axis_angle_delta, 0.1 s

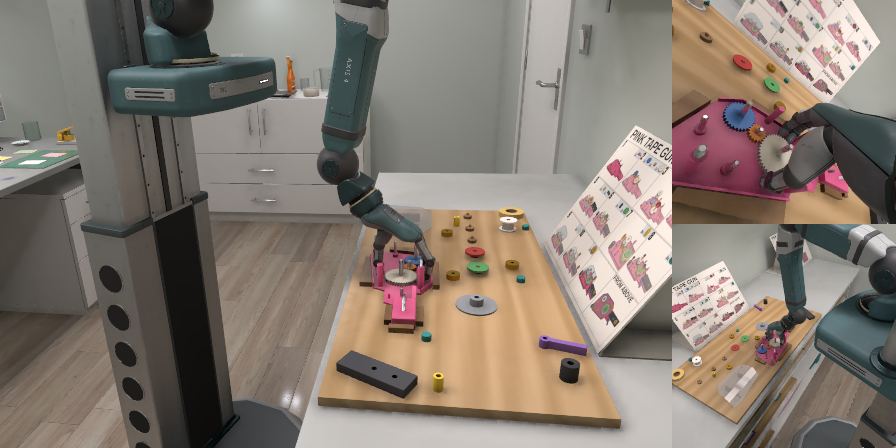R 466 45 34, 0 0 -100, 100 7 0, 63, tips 15 7 125, 25 85 126, 6 85 125. Base. Camera 771 -843 493, -41 84 -36, 90 43 -3

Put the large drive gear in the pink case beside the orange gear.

position: 0.0 0.0 0.7; rotation: -0.74 0.40 -0.53 0.1; gripper: 6.5; thumb: 0.0 0.0 0.0; index: 0.0 0.0 0.0; middle: 0.0 0.2 0.0
base: 0.0 0.0 0.0
